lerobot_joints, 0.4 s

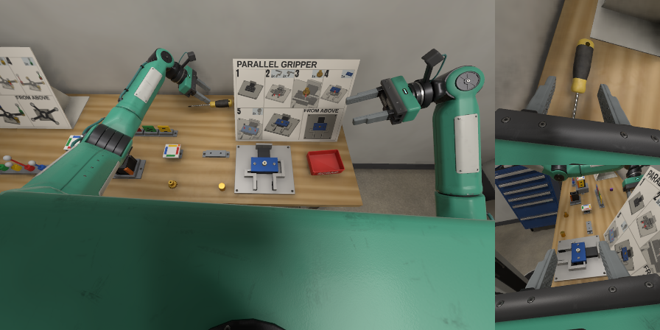R joints 19 39 0 107 114 -95 122, 494 -255 288, -8 93 -35, 100 8 -1, 60. L joints 50 23 -33 51 78 -80 103, 756 219 66, 9 -64 -76, -99 -14 0, 60. Torso joints 707. Base. Head 4 63. Camera 119 3 678, 45 3 -89, 6 -100 0
{"right_j1.pos": 18.8, "right_j2.pos": 39.4, "right_j3.pos": 0.2, "right_j4.pos": 106.9, "right_j5.pos": 113.5, "right_j6.pos": -94.7, "right_j7.pos": 122.5, "right_grip.pos": 55, "left_j1.pos": 49.8, "left_j2.pos": 22.8, "left_j3.pos": -33.3, "left_j4.pos": 50.7, "left_j5.pos": 77.9, "left_j6.pos": -79.8, "left_j7.pos": 102.9, "left_grip.pos": 55, "t1.pos": 707.2, "forward.pos": 0.0, "left.pos": 0.0, "turn_left.pos": 0.0, "pan.pos": 3.6, "tilt.pos": 63.0}

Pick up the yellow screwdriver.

{"right_j1.pos": 18.8, "right_j2.pos": 39.4, "right_j3.pos": 0.2, "right_j4.pos": 106.9, "right_j5.pos": 113.5, "right_j6.pos": -94.7, "right_j7.pos": 122.5, "right_grip.pos": 55, "left_j1.pos": 48.6, "left_j2.pos": 20.1, "left_j3.pos": -33.8, "left_j4.pos": 47.1, "left_j5.pos": 77.0, "left_j6.pos": -77.2, "left_j7.pos": 99.2, "left_grip.pos": 55, "t1.pos": 707.2, "forward.pos": 0.1, "left.pos": -0.2, "turn_left.pos": 0.0, "pan.pos": 3.4, "tilt.pos": 62.9}
